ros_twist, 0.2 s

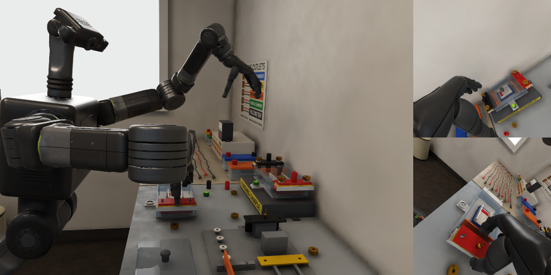R 359 -8 79, 4 1 -100, -1 100 1, 53, tips 15 12 125, 24 80 125, 7 81 126, -10 40 65, -22 39 58. L 587 145 386, 0 0 -100, -100 0 0, 96, tips 15 12 123, 21 -106 124, 4 -106 125, -13 -107 122, -28 -104 102. Base. Camera 326 -903 442, 13 97 -19, 99 -13 3

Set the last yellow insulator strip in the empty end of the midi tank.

right_twist: {linear: {x: -0.001, y: 0.000, z: 0.073}, angular: {x: 0.00, y: 0.00, z: 0.00}}
right_gripper: {position: 0.053}
right_thumb: {thumb_x: 0.000, thumb_y: 0.000, thumb_z: 0.000}
right_index: {index_x: 0.000, index_y: 0.000, index_z: 0.000}
right_middle: {middle_x: 0.000, middle_y: 0.000, middle_z: 0.000}
right_ring: {ring_x: 0.000, ring_y: 0.000, ring_z: 0.000}
right_little: {little_x: 0.000, little_y: 0.000, little_z: 0.000}
left_twist: {linear: {x: 0.000, y: 0.000, z: 0.000}, angular: {x: 0.00, y: 0.00, z: 0.00}}
left_gripper: {position: 0.096}
left_thumb: {thumb_x: 0.000, thumb_y: 0.000, thumb_z: 0.000}
left_index: {index_x: 0.000, index_y: 0.000, index_z: 0.000}
left_middle: {middle_x: 0.000, middle_y: 0.000, middle_z: 0.000}
left_ring: {ring_x: 0.000, ring_y: 0.000, ring_z: 0.000}
left_little: {little_x: 0.000, little_y: 0.000, little_z: 0.000}
cmd_vel: {linear: {x: 0.000, y: 0.000}, angular: {z: 0.00}}
